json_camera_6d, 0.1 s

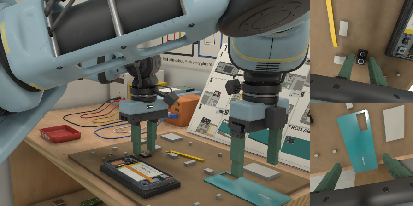R 188 113 683, -1 98 21, 80 -12 59, 92. L -26 109 898, 0 98 20, -81 12 -58, 32. Base. Camera 1122, 0 -98 -21
{"right": {"position": [0.188, 0.113, 0.683], "rotation": [-0.597, -0.170, 0.784, 0.802, -0.115, 0.586], "gripper": 0.092}, "left": {"position": [-0.026, 0.109, 0.898], "rotation": [0.592, 0.161, -0.790, -0.806, 0.118, -0.580], "gripper": 0.032}, "base": [0.000, 0.000, 0.000]}

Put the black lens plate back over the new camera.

{"right": {"position": [0.187, 0.113, 0.683], "rotation": [-0.597, -0.170, 0.784, 0.802, -0.114, 0.586], "gripper": 0.092}, "left": {"position": [-0.026, 0.114, 0.899], "rotation": [0.591, 0.162, -0.790, -0.806, 0.118, -0.579], "gripper": 0.030}, "base": [0.000, 0.000, 0.000]}
